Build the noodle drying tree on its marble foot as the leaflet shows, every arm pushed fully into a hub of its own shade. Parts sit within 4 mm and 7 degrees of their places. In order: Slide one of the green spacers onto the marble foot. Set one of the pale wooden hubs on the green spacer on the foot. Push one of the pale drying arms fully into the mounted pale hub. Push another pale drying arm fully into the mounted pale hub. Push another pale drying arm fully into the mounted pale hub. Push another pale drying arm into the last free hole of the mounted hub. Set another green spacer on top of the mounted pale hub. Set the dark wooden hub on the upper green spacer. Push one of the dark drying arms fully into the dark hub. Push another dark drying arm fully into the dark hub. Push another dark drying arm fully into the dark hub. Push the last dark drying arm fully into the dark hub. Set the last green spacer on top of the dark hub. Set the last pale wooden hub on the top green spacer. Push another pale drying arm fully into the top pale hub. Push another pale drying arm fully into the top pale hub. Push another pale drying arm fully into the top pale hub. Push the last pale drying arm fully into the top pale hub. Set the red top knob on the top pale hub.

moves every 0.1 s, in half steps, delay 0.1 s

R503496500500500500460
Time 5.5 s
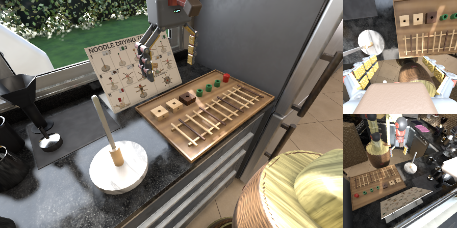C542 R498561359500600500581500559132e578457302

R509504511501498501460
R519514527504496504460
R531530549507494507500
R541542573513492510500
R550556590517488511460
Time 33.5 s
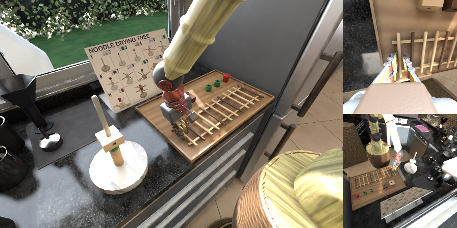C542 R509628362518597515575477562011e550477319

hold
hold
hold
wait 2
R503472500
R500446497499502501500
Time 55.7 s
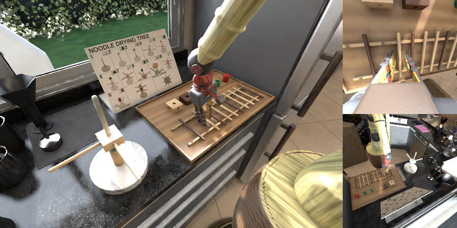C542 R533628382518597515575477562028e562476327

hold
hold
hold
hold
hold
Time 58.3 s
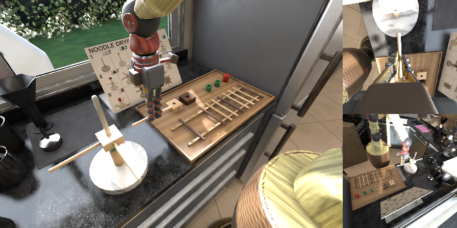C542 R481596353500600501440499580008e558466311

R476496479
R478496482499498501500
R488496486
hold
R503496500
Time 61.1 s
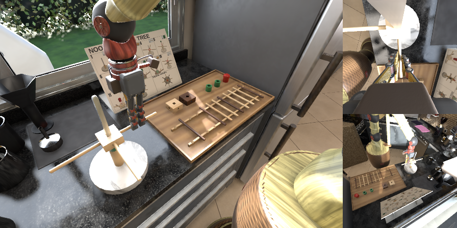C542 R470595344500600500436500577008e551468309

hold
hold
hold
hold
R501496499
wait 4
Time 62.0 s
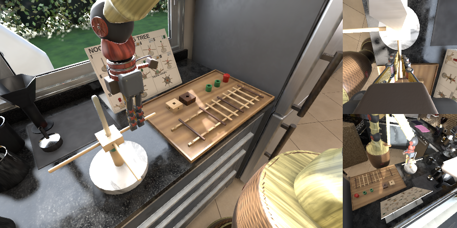C542 R470595343500600500436500577008e551468309

R501496499501500501513
hold
hold
hold
hold
hold
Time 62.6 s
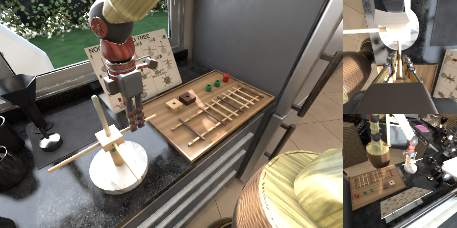C542 R469595343500600501436500577021e551468309

hold
hold
hold
R501474499
R506452500
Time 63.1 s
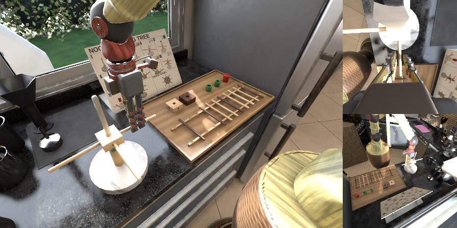C542 R470595343500600500436500577022e551468309

R514438505500504500500
R529442514501512501506
R550460532503526503500
R574482547503538503500
R597498561506548503500
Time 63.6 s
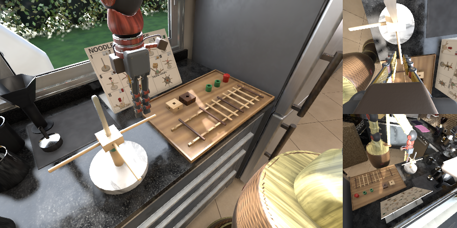C542 R477583348499600502447498585022e560464307

R607504567509556503500
R610510567510558501500
R610516567508560500500
R607526567508560500500
R606532569510560498500
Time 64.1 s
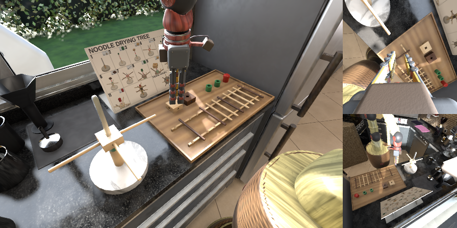C542 R504586366499600509495491599028e574461305

R606540566511560497500
R604546565510558496500
R603554563510558496500
R600558563508558494500
R594562558508556494500
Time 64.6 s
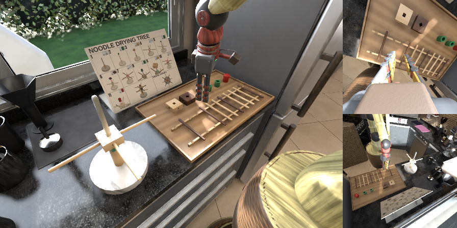C542 R530599383507599515546484587028e577463310

R586564552508552494500
R569562541507540493500
R550556529506528494500
R530550515504518496500
R516540507
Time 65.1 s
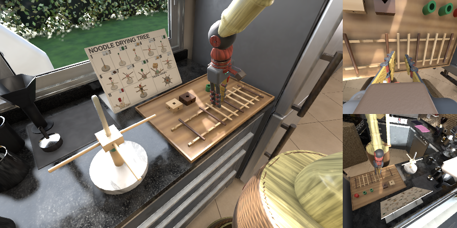C542 R548615395517598514574478564028e573469324

R504522501501502499500
hold
hold
hold
R503520500
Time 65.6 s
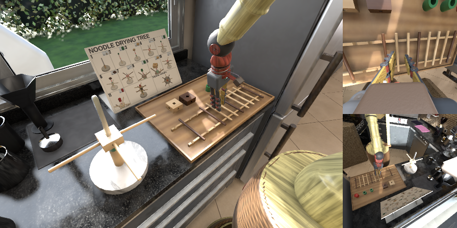C542 R549619395518597514575477562028e571472328

R501540499
R501544499500502500500
R500530500
R503516497
hold
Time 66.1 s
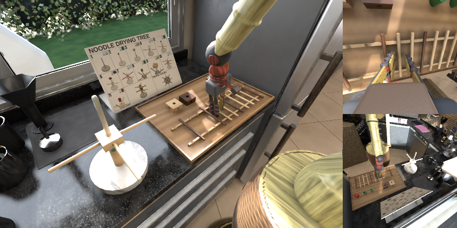C542 R549628395518597514576477561028e568476333

hold
R503496500501500501472
hold
hold
R501498499
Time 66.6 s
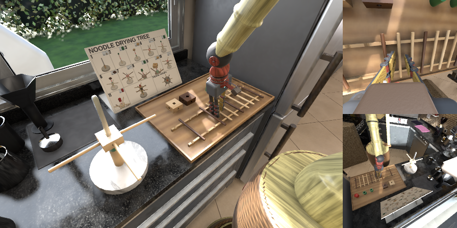C542 R549628395518597515576477561027e569476333

hold
hold
hold
hold
hold
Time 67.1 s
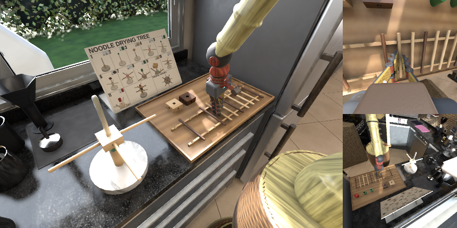C542 R549628395518597515576477561009e568476333

hold
R501474499
R500450497500498500500
R489430495499490501500
R473428491497478500500
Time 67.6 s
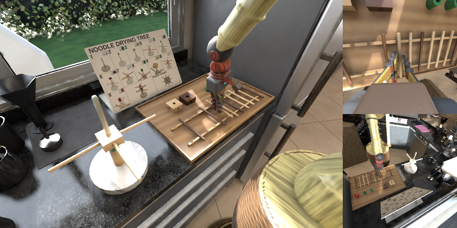C542 R548622395517597515575477562008e570473330

R447442485496460501500
R426460479496444501500
R413476475496434501500
R409482473494430503500
R408484472493430504500
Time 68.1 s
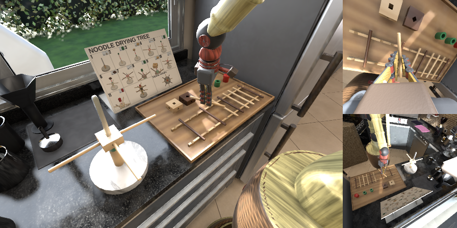C542 R531610390509598518540479589008e571468321

R409484471493430504500
R409484471494428503500
R410484472493428502500
R409484473494430500500
R408486472494430500500
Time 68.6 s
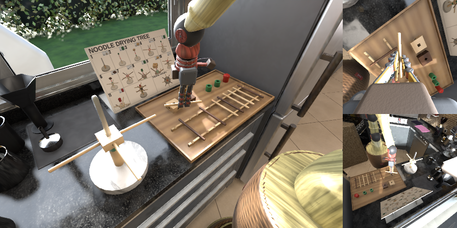C542 R504606382497599514472485595008e563468319

R408484472494428500500
R409482471494428500500
R410484472496428499500
R410484472494430497500
R410484472496430496500
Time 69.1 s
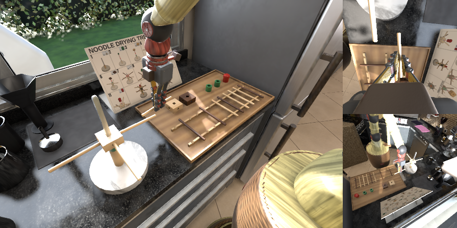C542 R482603375493599507424490564008e555470320

R409484473497430497500
R410484472497428497500
R412482470497428497500
R410482472500430497500
R413484472500430497500
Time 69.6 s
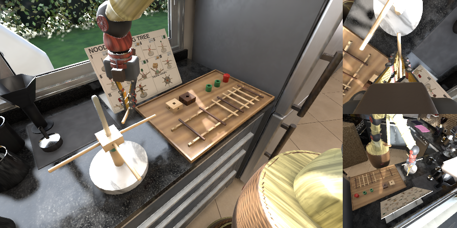C542 R458600367495600500400495505008e541476322

R416482472500432497500
R423484470500436497500
R439484469501446499500
R457488470501456499500
R475488471501466499500
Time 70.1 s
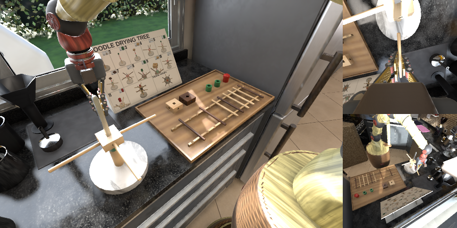C542 R437596359499600499413499451008e527484321

R488492469501474499500
R499492472500484500500
R511494474500492500500
R512496484
hold
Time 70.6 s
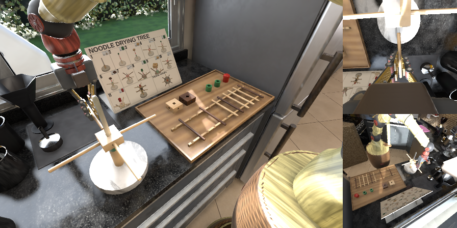C542 R435595352500600500423500437008e526484318

hold
hold
hold
hold
hold
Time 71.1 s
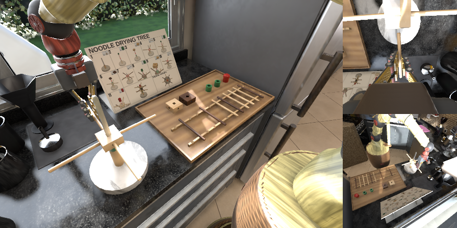C542 R435596352500600500423500437008e526483317

hold
hold
R503496497
R507496493
R510496490
R511496491
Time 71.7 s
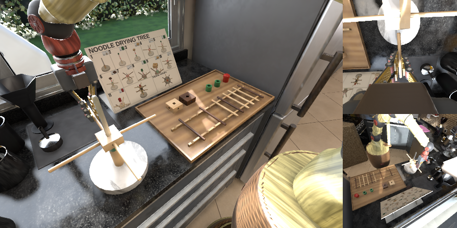C542 R436596351500600500423500437008e526483317

R510496493
R508496494
R507496493
R507496493
R508496491
